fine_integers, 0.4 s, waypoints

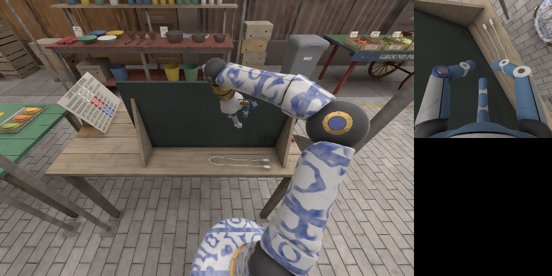R 541 15 352, 20 -44 -88, -34 81 -48, 35, tips 0 -25 146, 22 13 146, -22 13 146. Base. Head 0 46. Camera 21 151 774, 70 0 -72, 0 -100 0
54141,1451,35212,-5901,28788,-7316,3493,0,-2548,14639,2186,1288,14646,-2217,1270,14620,0,0,0,-6,8007

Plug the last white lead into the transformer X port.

55281,-8040,15103,-461,29265,-11945,3503,0,-2565,14645,2205,1305,14656,-2264,1236,14659,1,1,0,-27,8003
